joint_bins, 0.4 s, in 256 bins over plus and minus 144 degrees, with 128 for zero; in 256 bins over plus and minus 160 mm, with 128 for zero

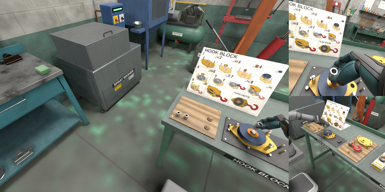R joints 81 8 64 112 34 27 -12, 523 -67 116, 20 47 -86, 92 -39 0, 14, tips 13 24 104, 20 50 106, 5 51 105. Torso joints 465. Base. Camera 9 202 571, 61 38 -69, 53 -85 0

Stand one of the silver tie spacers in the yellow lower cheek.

132 127 126 131 133 127 123 2 128 128 128 128 128 128 128 128 128 128 128 128 128
